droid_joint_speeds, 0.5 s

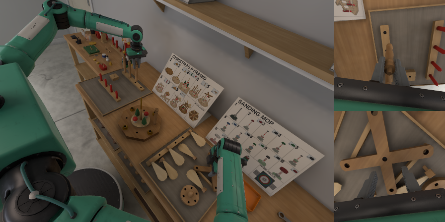R joints 85 61 -96 91 -93 79 -105, 609 -426 57, 1 0 -100, -70 -71 -1, 52. L joints 109 42 -115 82 106 -80 -69, 679 307 183, 0 0 -100, -97 25 0, 20. Torso joints 617. Base. Camera 181 -432 773, 52 42 -74, 74 -65 14

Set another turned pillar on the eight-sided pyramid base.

[0.00, 0.00, 0.00, 0.00, 0.00, 0.00, 0.00, 0.53, 0.07, -0.23, 0.05, 0.32, 0.05, 0.04, 0.52, 1.00, 0.002, 0.000, 0.000, 0.000]
